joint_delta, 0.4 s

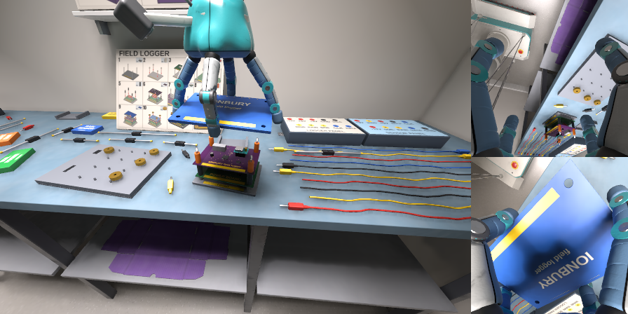R joints 91 21 -73 92 -89 90 -81, 398 18 182, 1 0 -100, 98 -19 1, 78, tips 0 -49 123, 76 0 121, 0 43 122, -79 0 120. L joints 87 118 -98 125 -67 67 77, 297 455 199, 6 -23 -97, 50 85 -17, 117, tips 0 65 123, 65 0 123, 0 -65 123, -64 0 123. Torso joints 503. Base. Head 0 34. Camera 165 0 265, 82 0 -57, 0 -100 0

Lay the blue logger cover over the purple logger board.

R503498501504500501507485t500516498i500500500m500484498r504500502 L500510500505500500495500i500500500m500500500r500500500 B555503439
